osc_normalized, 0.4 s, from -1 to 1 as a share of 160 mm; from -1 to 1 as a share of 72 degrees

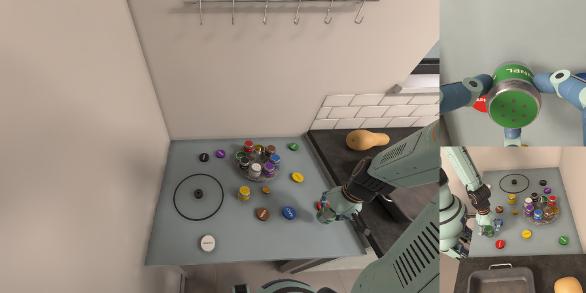R 265 -191 82, 0 -1 -100, 49 87 -1, 43, tips 0 -29 145, 26 15 145, -25 15 145. Base. Camera 49 207 692, 68 -2 -74, -3 -100 0

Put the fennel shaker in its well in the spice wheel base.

[0.434, 0.368, 0.135, 0.002, -0.005, -0.007, 0.60, 0.000, 0.000, 0.000, 0.000, 0.000, 0.000, 0.000, 0.000, 0.000, 0.000, 0.000, 0.000]
